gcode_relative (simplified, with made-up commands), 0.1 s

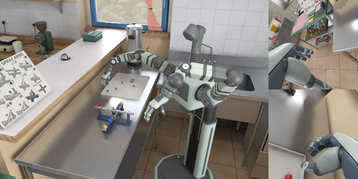R 452 -614 98, 0 1 -100, 93 38 0, 22, tips 13 22 104, 20 56 105, 5 57 105, -9 34 55. L 494 266 355, 0 0 -100, -100 0 0, 81, tips 13 10 103, 18 -89 104, 3 -89 105, -11 -90 102. Base. Camera 975 1039 1005, -38 -79 -49, -90 43 0

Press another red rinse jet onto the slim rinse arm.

T1 G91 G1 X-4.4 Y-8.4 Z-7.7 A-0.3 B0.2 C-0.3 S22.3
